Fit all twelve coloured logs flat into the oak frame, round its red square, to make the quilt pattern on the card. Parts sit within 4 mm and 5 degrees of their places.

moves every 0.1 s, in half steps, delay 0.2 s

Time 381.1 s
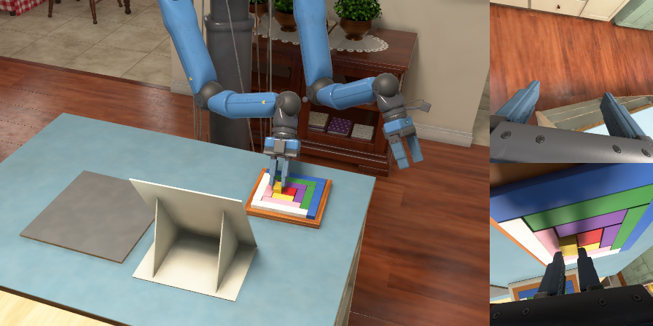C533 R532740582487579439596494472022e480714669 L627727593533577445439473426094e572718687

hold
hold
hold
hold
hold
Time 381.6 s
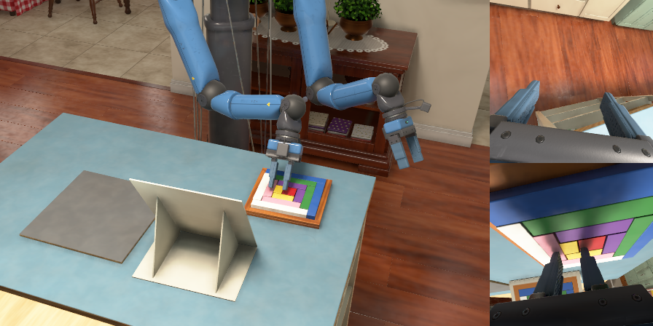C533 R532742582483579441596500471035e483713667 L627727593533577445439473426094e572718687

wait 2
R500484500
R499466501499500501540
R496448507496500501540
R489434514493500501540
R476426530490500504540
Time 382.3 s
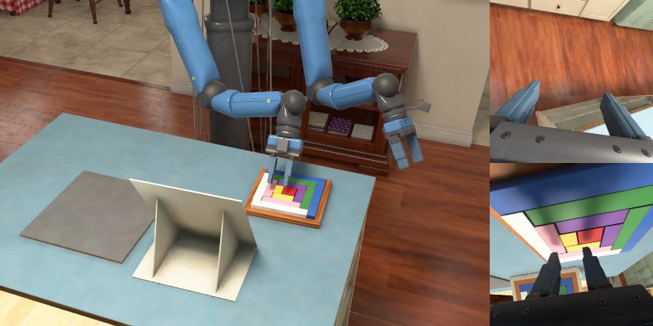C533 R532737583482578440596500472035e483713667 L627727593533577445439473426094e572718687

R462428547490500504539
R454434556490500504500
R452440559490502504500
R456448552492502503500
R462456544494500503500
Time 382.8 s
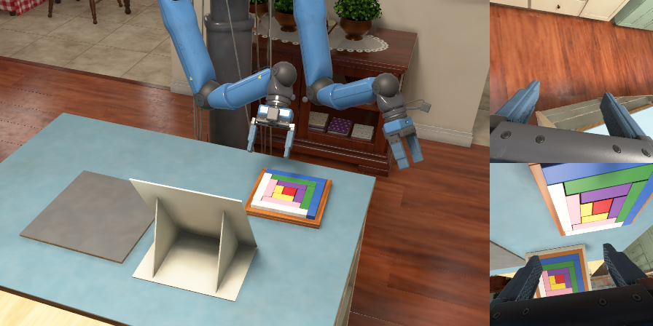C533 R523718594481572433596500472094e480716673 L627727593533577445439473426094e572718687

R473468532497500503500
R483480523497502503500
R490490510
R497496503
R500498500500500500500
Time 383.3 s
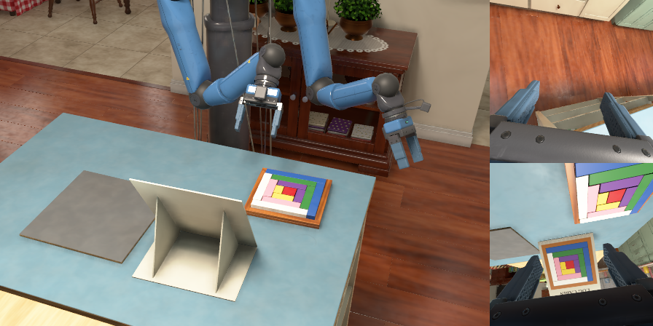C533 R515708603479569430596500472094e475718678 L627727593533577445439473426094e572718687

R500500500
hold
hold
hold
hold
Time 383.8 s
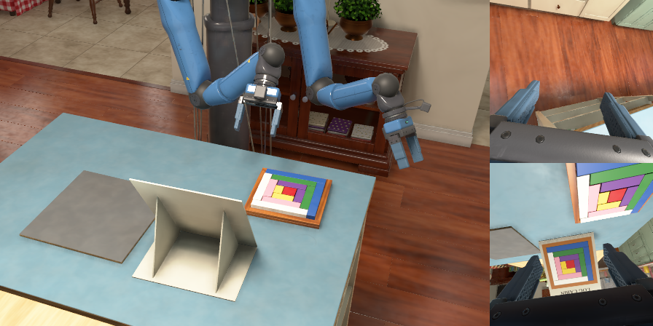C533 R515708603479569430596500472094e475718678 L627727593533577445439473426094e572718687

hold
hold
hold
hold
hold
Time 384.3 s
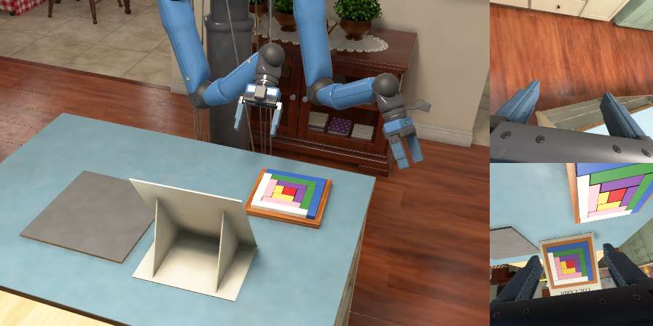C533 R515708603479569430596500472094e475718678 L627727593533577445439473426094e572718687

done
